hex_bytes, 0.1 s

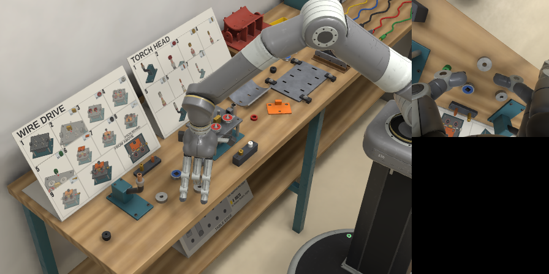R -11 1292 1255, 0 100 0, -17 0 -99, 44, tips 0 -35 158, 30 116 164, 0 33 160, -30 122 159. Base. Camera 2221, 0 68 74, 100 0 0

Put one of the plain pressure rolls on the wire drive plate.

7FC81B84A800800800B59800800800800800800800800800800800800800800800
